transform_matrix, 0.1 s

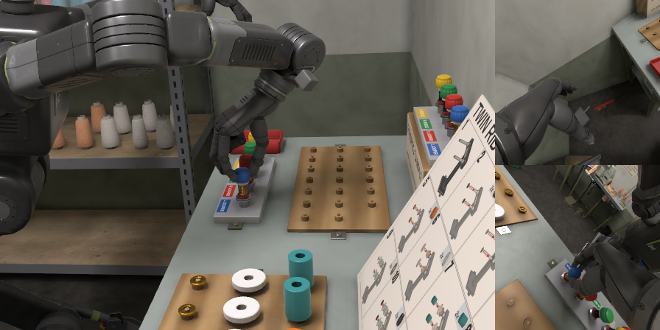R 441 -316 79, -4 -1 -100, -99 -13 4, 19, tips 15 30 124, 24 64 125, 5 64 125, -10 43 56, -22 42 51. L 468 252 196, 0 0 -100, -100 0 0, 96, tips 15 12 123, 21 -106 124, 4 -106 125, -13 -107 122, -28 -104 102. Base. Camera 363 -1309 508, 8 92 -39, 99 -12 -7
right matrix: 0.132 -0.991 -0.036 0.441 -0.991 -0.132 -0.008 -0.316 0.003 0.037 -0.999 0.079; gripper: 0.019; thumb: 0.015 0.030 0.124; index: 0.024 0.064 0.125; middle: 0.005 0.064 0.125; ring: -0.010 0.043 0.056; little: -0.022 0.042 0.051
left matrix: 0.001 -1.000 -0.002 0.468 -1.000 -0.001 -0.001 0.252 0.001 0.002 -1.000 0.196; gripper: 0.096; thumb: 0.015 0.012 0.123; index: 0.021 -0.106 0.124; middle: 0.004 -0.106 0.125; ring: -0.013 -0.107 0.122; little: -0.028 -0.104 0.102
base: 0.000 0.000 0.000

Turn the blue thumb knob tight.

right matrix: -0.393 -0.919 -0.032 0.440 -0.920 0.393 0.015 -0.316 -0.001 0.035 -0.999 0.080; gripper: 0.004; thumb: 0.018 0.054 0.115; index: 0.022 0.049 0.120; middle: 0.005 0.051 0.119; ring: -0.011 0.043 0.056
left matrix: 0.001 -1.000 -0.003 0.468 -1.000 -0.001 -0.001 0.252 0.001 0.003 -1.000 0.196
